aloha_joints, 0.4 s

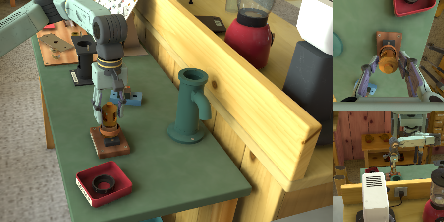R joints -34 112 77 106 65 95 7, 638 -180 108, 0 0 -100, -99 -13 0, 51. Torso joints 545. Camera 495 -1085 718, 27 79 -54, 96 -27 8
[-0.598, 1.958, 1.349, 1.851, 1.133, 1.665, 0.119, 0.43, 0.545]

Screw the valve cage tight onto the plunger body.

[-0.600, 1.953, 1.345, 1.853, 1.136, 1.665, -0.801, 0.43, 0.545]
